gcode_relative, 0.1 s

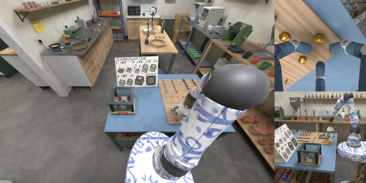R 330 -164 971, -1 1 -100, -28 96 1, 35, tips 0 -26 133, 22 13 133, -22 13 132. Base. Head 0 49. Camera 18 151 1605, 66 0 -75, 0 -100 0

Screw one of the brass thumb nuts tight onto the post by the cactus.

G91 G1 X0.2 Y0.3 Z-0.7 A0.0 B0.0 C0.0 S35.8
